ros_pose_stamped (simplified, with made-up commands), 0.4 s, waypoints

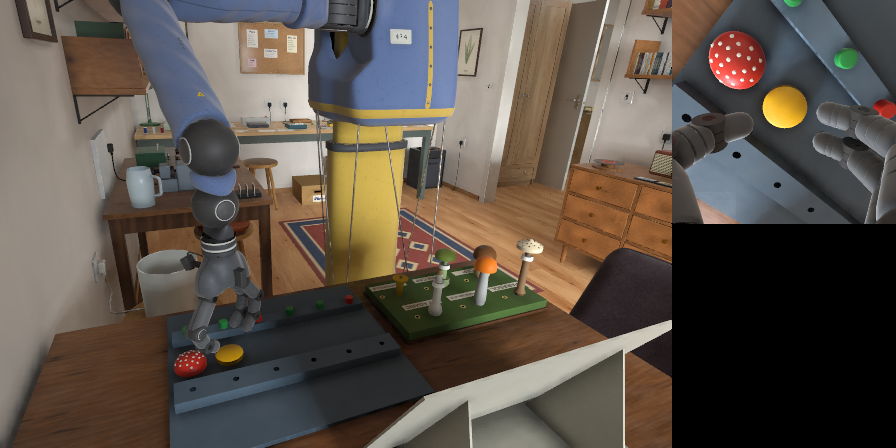R 645 -664 810, 0 1 -100, -67 74 1, 56, tips 0 -40 164, 15 39 167, -15 39 166. Base. Camera 1310 -721 1293, -86 35 -36, 37 93 3
pose: {position: {x: 0.6454, y: -0.6637, z: 0.8098}, orientation: {x: -0.361, y: 0.933, z: 0.005, w: 0.002}}
gripper: {position: 0.0559}
thumb: {thumb_x: 0.0000, thumb_y: -0.0395, thumb_z: 0.1645}
index: {index_x: 0.0152, index_y: 0.0386, index_z: 0.1666}
middle: {middle_x: -0.0152, middle_y: 0.0392, middle_z: 0.1664}
base: {forward: 0.0000, left: 0.0000, turn_left: 0.000}

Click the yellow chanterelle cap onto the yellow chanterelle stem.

pose: {position: {x: 0.6434, y: -0.6645, z: 0.7689}, orientation: {x: -0.361, y: 0.933, z: 0.005, w: 0.002}}
gripper: {position: 0.0561}
thumb: {thumb_x: 0.0000, thumb_y: -0.0395, thumb_z: 0.1648}
index: {index_x: 0.0152, index_y: 0.0384, index_z: 0.1668}
middle: {middle_x: -0.0152, middle_y: 0.0386, middle_z: 0.1659}
base: {forward: 0.0000, left: -0.0001, turn_left: 0.000}
